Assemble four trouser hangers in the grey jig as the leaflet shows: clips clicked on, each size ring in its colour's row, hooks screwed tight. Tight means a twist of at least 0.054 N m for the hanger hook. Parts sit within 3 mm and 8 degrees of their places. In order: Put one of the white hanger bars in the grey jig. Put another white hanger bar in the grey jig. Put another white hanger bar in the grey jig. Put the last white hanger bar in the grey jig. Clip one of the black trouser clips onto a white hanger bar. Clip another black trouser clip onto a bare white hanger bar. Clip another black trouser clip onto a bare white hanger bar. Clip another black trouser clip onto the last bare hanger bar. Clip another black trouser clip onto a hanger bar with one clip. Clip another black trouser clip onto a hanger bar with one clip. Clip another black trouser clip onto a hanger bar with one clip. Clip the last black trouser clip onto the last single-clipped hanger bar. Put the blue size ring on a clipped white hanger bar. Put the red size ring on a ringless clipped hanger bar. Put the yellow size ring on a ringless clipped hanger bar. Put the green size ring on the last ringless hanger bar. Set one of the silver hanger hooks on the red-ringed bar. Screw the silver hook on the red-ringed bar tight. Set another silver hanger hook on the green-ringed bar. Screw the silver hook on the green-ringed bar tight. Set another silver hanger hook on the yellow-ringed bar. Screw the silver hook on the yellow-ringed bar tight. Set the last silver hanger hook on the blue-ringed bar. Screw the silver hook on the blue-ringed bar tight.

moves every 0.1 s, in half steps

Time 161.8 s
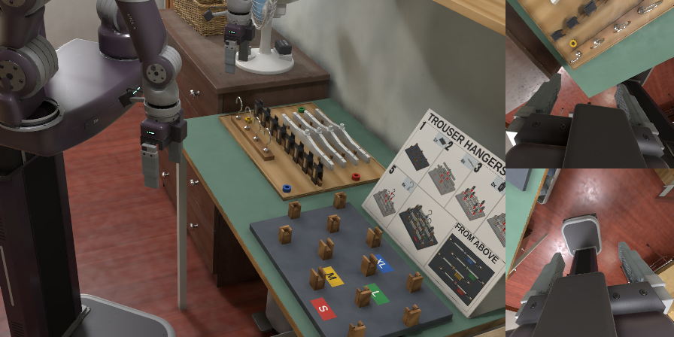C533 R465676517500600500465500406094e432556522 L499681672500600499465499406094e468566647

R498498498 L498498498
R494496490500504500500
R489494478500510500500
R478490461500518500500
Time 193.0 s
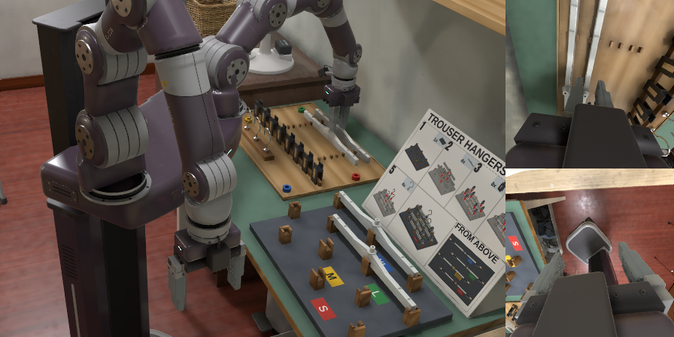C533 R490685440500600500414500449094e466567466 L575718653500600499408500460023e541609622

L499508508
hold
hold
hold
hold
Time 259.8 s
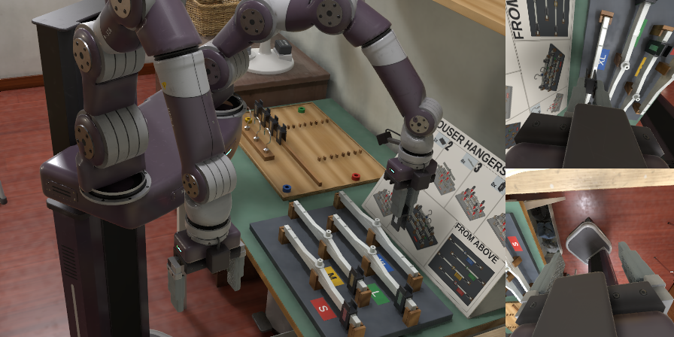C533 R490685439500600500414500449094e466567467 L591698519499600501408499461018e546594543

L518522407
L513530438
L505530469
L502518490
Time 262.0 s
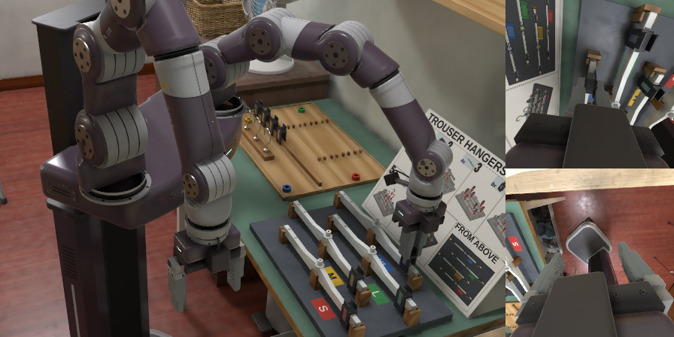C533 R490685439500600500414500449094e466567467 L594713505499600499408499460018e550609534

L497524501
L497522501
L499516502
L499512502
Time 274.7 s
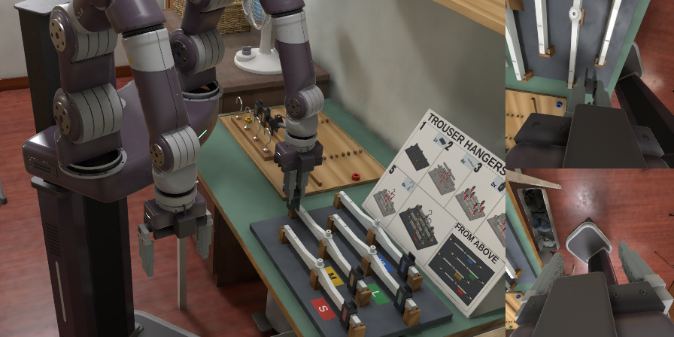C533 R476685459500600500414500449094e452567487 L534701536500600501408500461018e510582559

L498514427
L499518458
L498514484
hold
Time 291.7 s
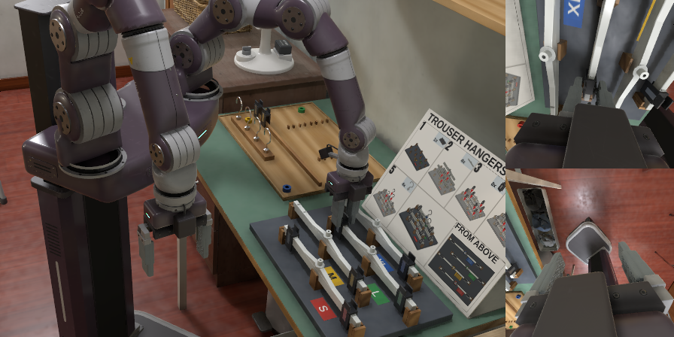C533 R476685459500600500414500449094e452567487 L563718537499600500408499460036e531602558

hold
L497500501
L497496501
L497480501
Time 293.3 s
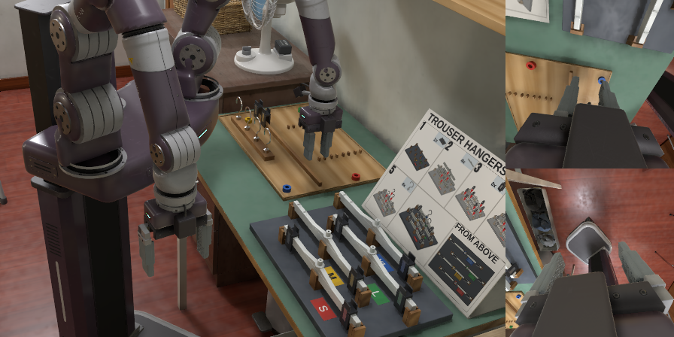C533 R476685459500600500414500449094e452567486 L550702587500600498408499460036e521581588

L468508610
L468508610
L466510610
L466510610
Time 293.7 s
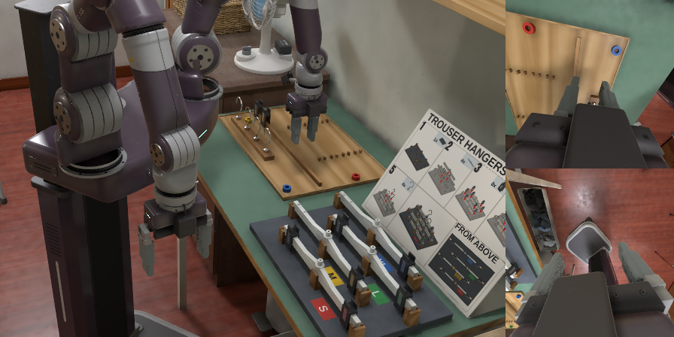C533 R476685459500600500414500449094e452567486 L544704609500600498408499460036e519581603

L466508610
L466508610
L468508610
L466510610
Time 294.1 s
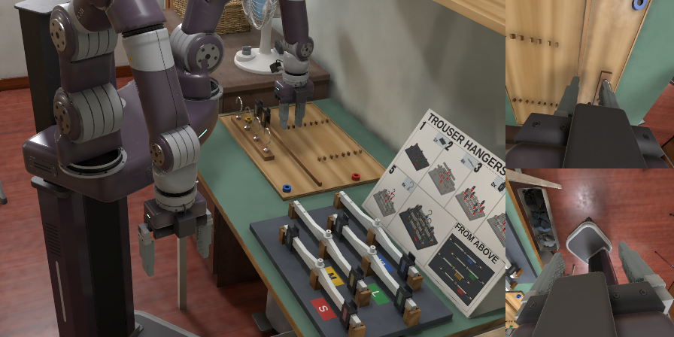C533 R476685459500600500414500449094e452567486 L537706632500600498408499460036e516583618

L466508610
L466508610
L466508610
L466508610
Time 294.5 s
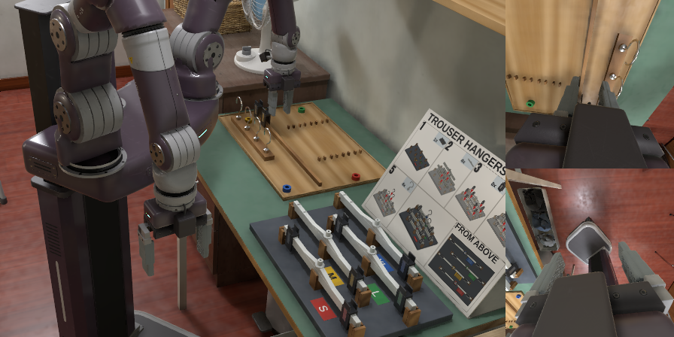C533 R476685459500600500414500449094e452567486 L531708655500600498408500460036e511587632

L466510610
L468512604
L471516594
L478520567
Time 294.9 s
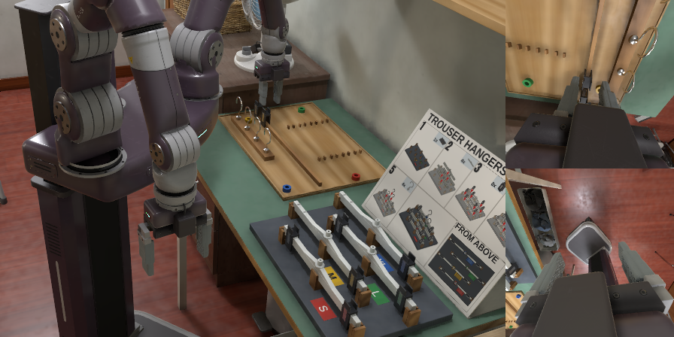C533 R476685459500600500414500449094e452567486 L525711676500600498408500460036e506594644

L487522538
L493514516
hold
hold
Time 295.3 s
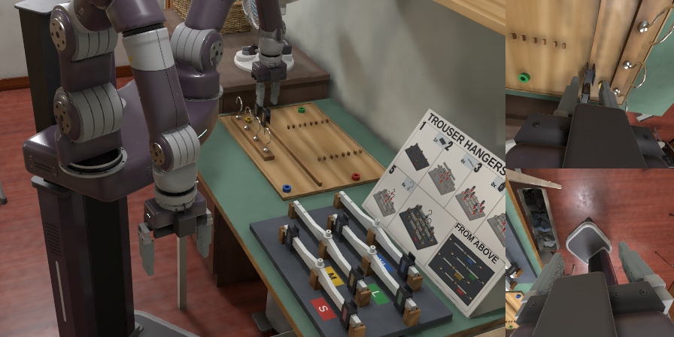C533 R476685459500600500414500449094e452567486 L524714679500600499408500460036e505597648

hold
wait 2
L501498498
L500498496
hold
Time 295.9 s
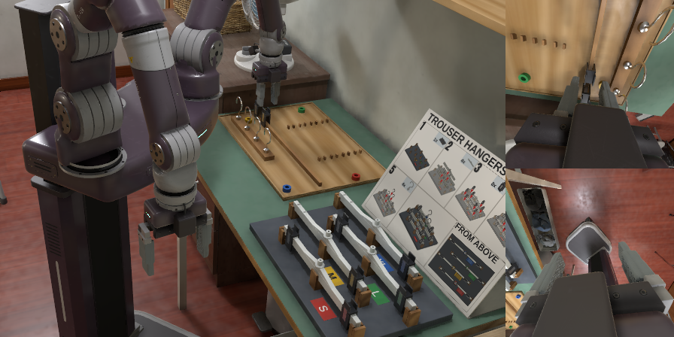C533 R476685459500600500414500449094e452567486 L524714679500600499408500460036e505597647

hold
hold
L500512500
L499524502503500499500
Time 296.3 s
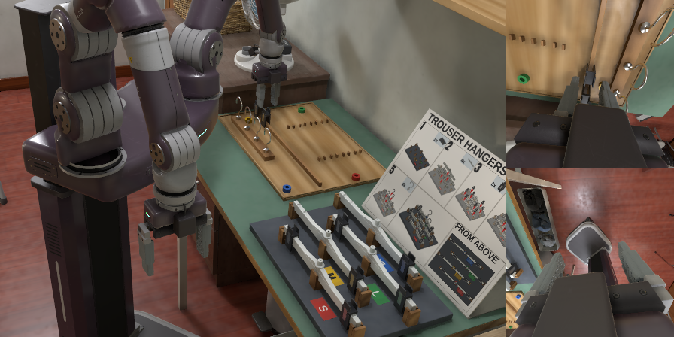C533 R476685459500600500414500449094e452567486 L524715679500600499408500460036e506598648

L500530500
L498528499
L499524497
L499516497
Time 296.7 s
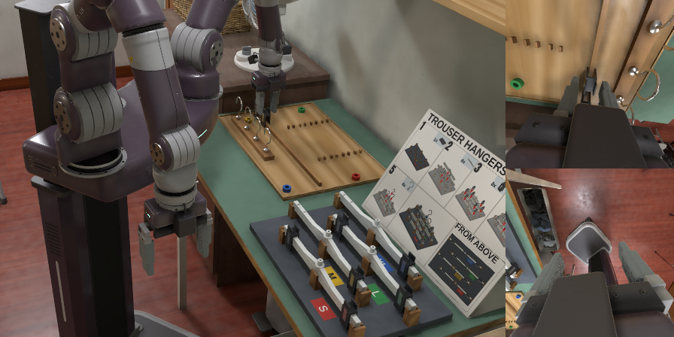C533 R476685459500600500414500449094e452567486 L524721679500600500408500460036e507603650

L499510497
L498504499
hold
hold
L498498499500500500464
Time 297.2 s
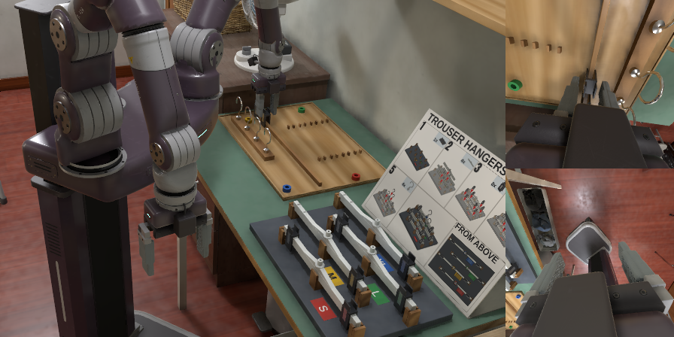C533 R476685459500600500414500449094e452567486 L524723679500600500408500460036e507604650

hold
hold
hold
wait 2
L499480497
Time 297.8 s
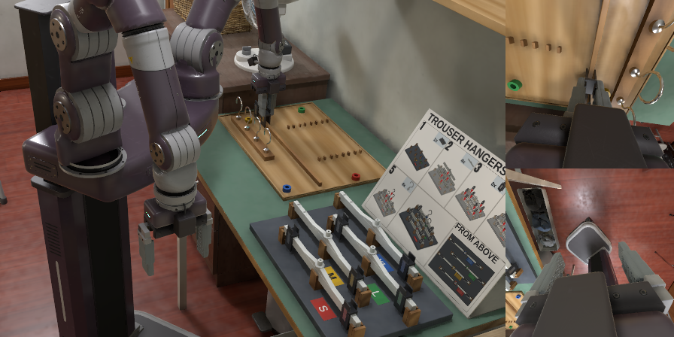C533 R476685459500600500414500449094e452567486 L524723679500600500408500460018e507604650

L501458494
L505434478
L512422459
L521432435
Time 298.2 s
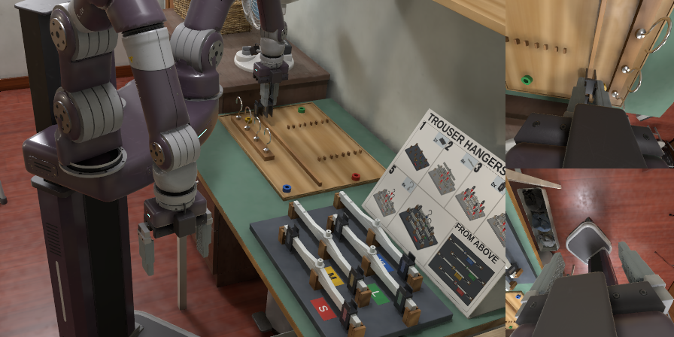C533 R476685459500600500414500449094e452567486 L526711675501600501408501460018e506594644

L528452414
L534470401
L535482397
L534490397
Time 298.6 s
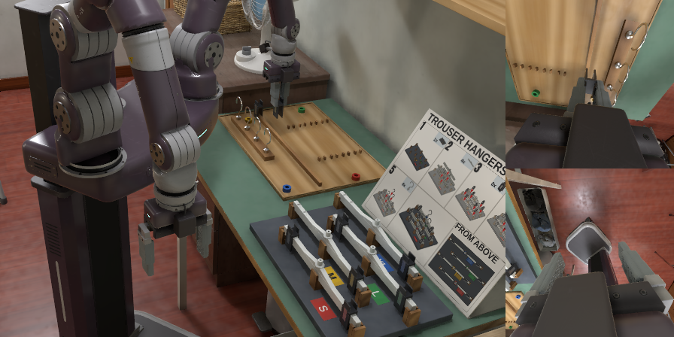C533 R476685459500600500414500449094e452567486 L532703656500600501408501460018e509585631

L532494396
L530496395
L529498392
L524498393498502499500
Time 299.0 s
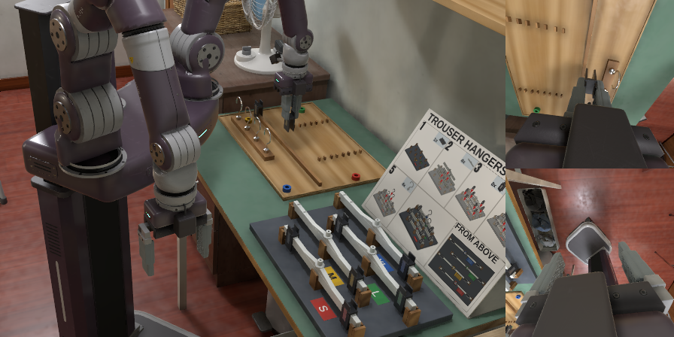C533 R476685459500600500414500449094e452567487 L539702634500600501408500460018e514581618

L521498391
L518496392
L515496390
L510496390
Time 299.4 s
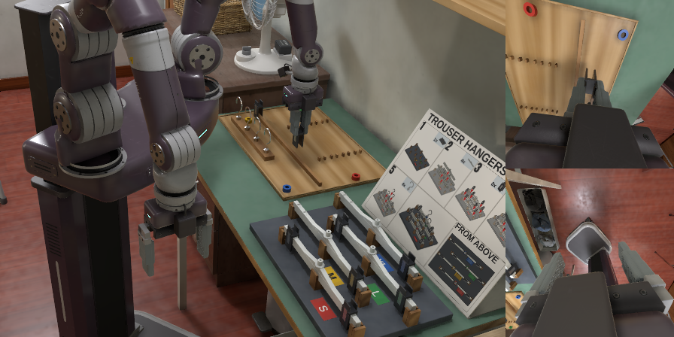C533 R476685459500600500414500449094e452567487 L543702611500600502408501461018e517580604

L504498390
L502498389
L499496390
L495496390
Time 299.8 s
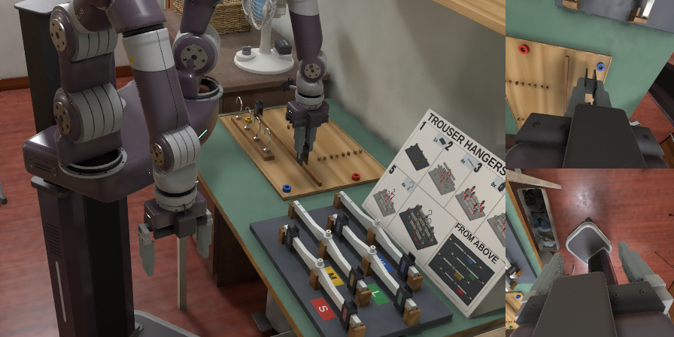C533 R476685459500600500414500449094e452567487 L543701588500600502408501461018e517579590

L493496389
L493498389
L492498391
L492502396
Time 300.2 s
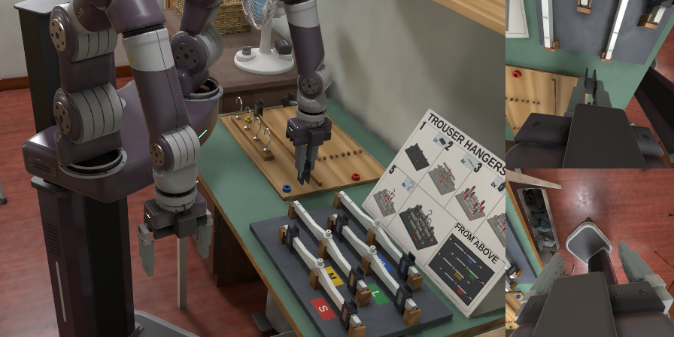C533 R476685459500600500414500449094e452567487 L542701565500600502408501461018e515580576

L493506405
L496514432496502500500
L497518463
L498512486
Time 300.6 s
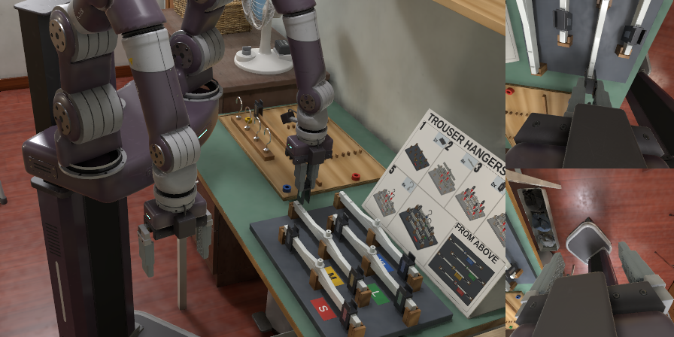C533 R476685459500600500414500449094e452567486 L541704551500600501408500462018e516583567

hold
L497500501
hold
hold
hold
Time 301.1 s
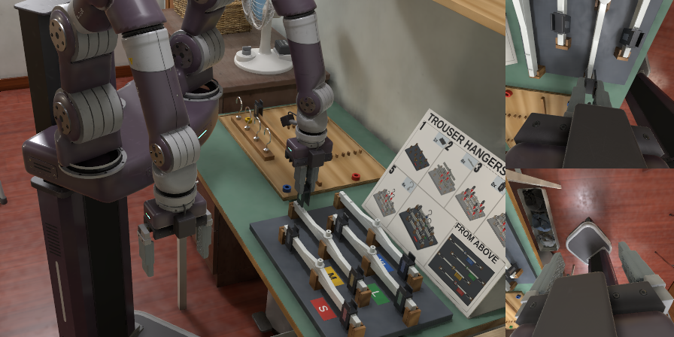C533 R476685459500600500414500449094e452567486 L541704550500600500408500462018e516584566

hold
L498500504
hold
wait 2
L499504502500498500500
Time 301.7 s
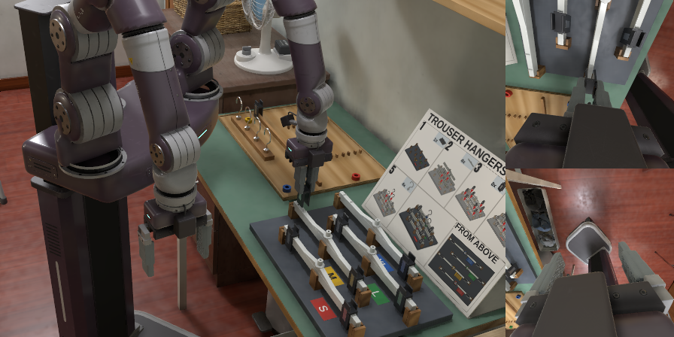C533 R476685459500600500414500449094e452567486 L541704550500600500408500462018e516584566

L500512500
L498516499500498500500
L497516501
L499518502
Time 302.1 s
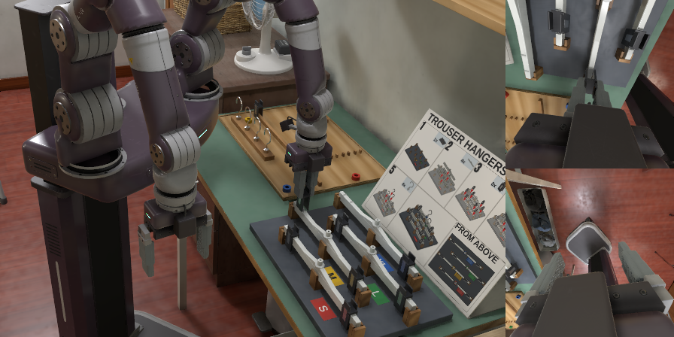C533 R476685459500600500414500449094e452567486 L541708550499600501408500460018e518586565

L499524502
L497528501
L497530501
L500526500
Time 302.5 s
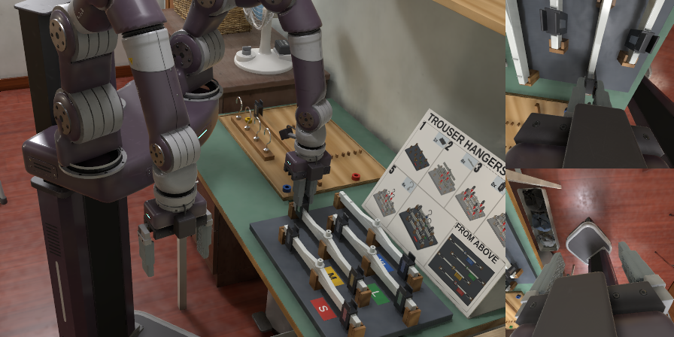C533 R476685459500600500414500449094e452567486 L541714550499600501408500460018e521591563

L499520502498500499500
L499514502
L499512502
L500510500
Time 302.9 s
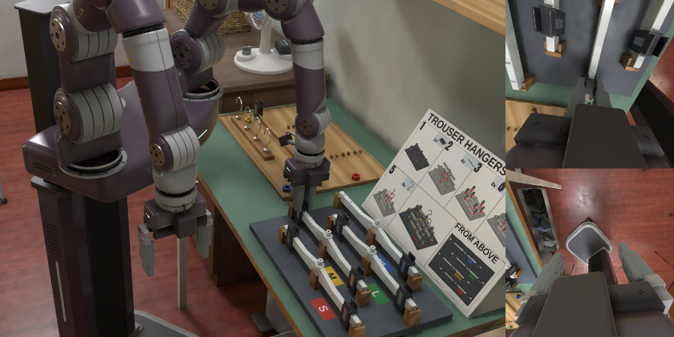C533 R476685459500600500414500449094e452567486 L541718550500600500408500461018e523594562

L498510499
hold
hold
L500502500
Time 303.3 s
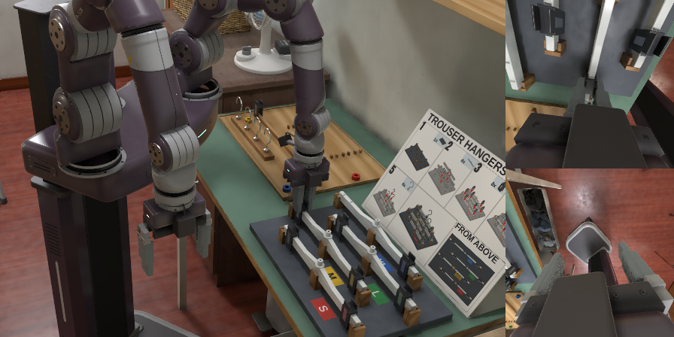C533 R476685459500600500414500449094e452567486 L541718550500600500408500460018e523594562

L500496500
L500492500
L500488500
hold
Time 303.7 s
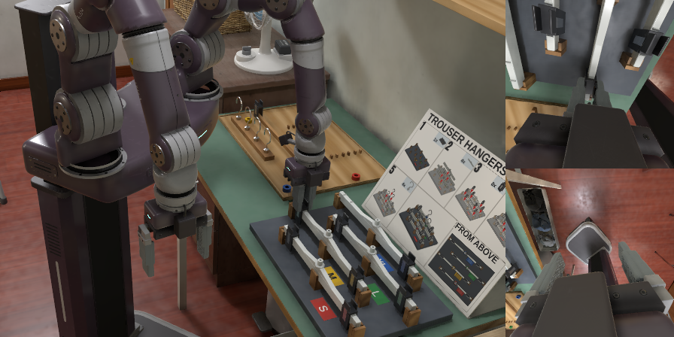C533 R476685459500600500414500449094e452567486 L541717550499600501408499460018e522593563

hold
hold
L498504499
L498508499498500499518
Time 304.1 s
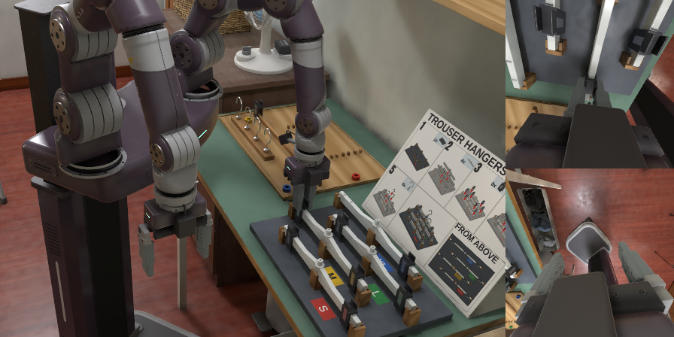C533 R476685459500600500414500449094e452567486 L541717550499600500408500460018e522593563

L501506498
hold
hold
L497496503
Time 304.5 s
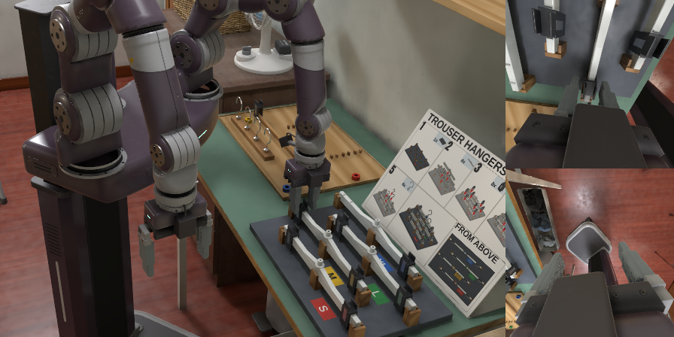C533 R476685459500600500414500449094e452567486 L541718550500600500408500460036e523594562

L497480503
L498460505
L497438516
L494426532
